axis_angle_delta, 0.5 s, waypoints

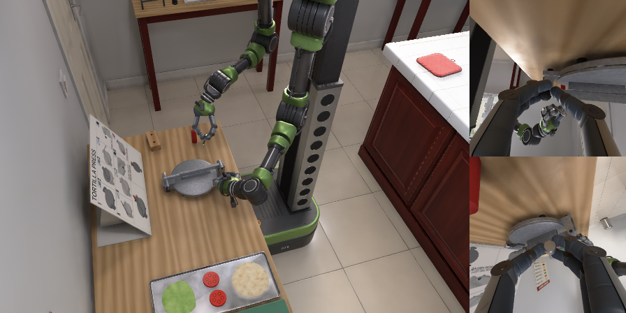R 414 98 988, 19 74 -64, -92 37 16, 7, tips 0 -11 145, 12 15 147, -12 12 146. L 383 302 942, -7 -82 -57, 100 -9 0, 4, tips 0 12 145, 12 -3 144, -12 -16 146. Base. Camera 640 1238 2133, -20 -64 -74, -96 28 2

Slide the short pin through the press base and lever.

right position: -2.8 2.9 -2.6; rotation: -0.49 -0.61 0.62 29.9; gripper: 0.0; thumb: 0.0 1.5 -0.7; index: 0.0 -1.5 -0.6; middle: 0.0 -1.2 -0.5
left position: 0.0 0.0 0.0; gripper: 0.0; thumb: 0.0 -0.5 -0.2; index: 0.0 0.0 0.0; middle: 0.0 0.9 -0.4
base: 0.0 0.0 0.0
